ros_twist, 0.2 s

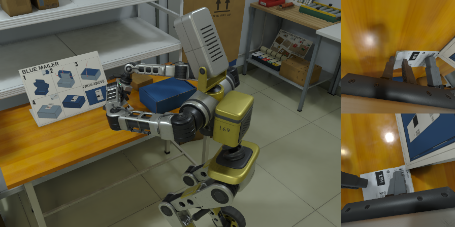R 645 -102 765, 20 43 -88, 91 -42 0, 0. L 557 -58 770, 9 -45 -89, 87 -40 30, 20. Base. Camera -417 1101 1792, 42 -70 -57, -86 -51 0

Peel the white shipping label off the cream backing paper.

right_twist: {linear: {x: 0.000, y: 0.000, z: 0.000}, angular: {x: 0.00, y: 0.00, z: 0.00}}
right_gripper: {position: 0.000}
left_twist: {linear: {x: 0.028, y: -0.009, z: 0.012}, angular: {x: 0.00, y: 0.00, z: 0.00}}
left_gripper: {position: 0.019}
cmd_vel: {linear: {x: 0.000, y: 0.000}, angular: {z: 0.00}}
